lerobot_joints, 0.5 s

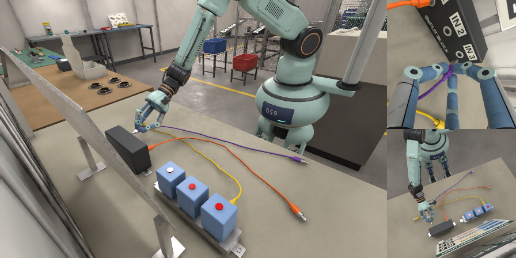R joints 32 46 99 -54 -37 90, 629 -269 61, 83 2 -55, 30 -85 42, 11, tips 0 -14 145, 10 5 144, -13 10 146. Torso joints 292. Base. Camera 914 287 432, -59 -59 -55, -69 72 -4
{"j1.pos": 31.7, "j2.pos": 45.8, "j3.pos": 99.3, "j4.pos": -54.0, "j5.pos": -37.3, "j6.pos": 90.4, "grip.pos": 8, "thumb_x.pos": 0.0, "thumb_y.pos": -14.2, "thumb_z.pos": 145.3, "index_x.pos": 9.5, "index_y.pos": 5.2, "index_z.pos": 144.1, "middle_x.pos": -12.7, "middle_y.pos": 9.6, "middle_z.pos": 146.3, "t1.pos": 292.4, "forward.pos": 0.0, "left.pos": 0.0, "turn_left.pos": 0.0}

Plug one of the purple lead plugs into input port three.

{"j1.pos": 31.8, "j2.pos": 47.1, "j3.pos": 97.6, "j4.pos": -55.8, "j5.pos": -38.1, "j6.pos": 91.5, "grip.pos": 6, "thumb_x.pos": 0.0, "thumb_y.pos": -12.2, "thumb_z.pos": 144.3, "index_x.pos": 10.0, "index_y.pos": 6.2, "index_z.pos": 144.1, "middle_x.pos": -10.2, "middle_y.pos": 6.6, "middle_z.pos": 145.3, "t1.pos": 292.5, "forward.pos": 0.0, "left.pos": 0.0, "turn_left.pos": 0.0}
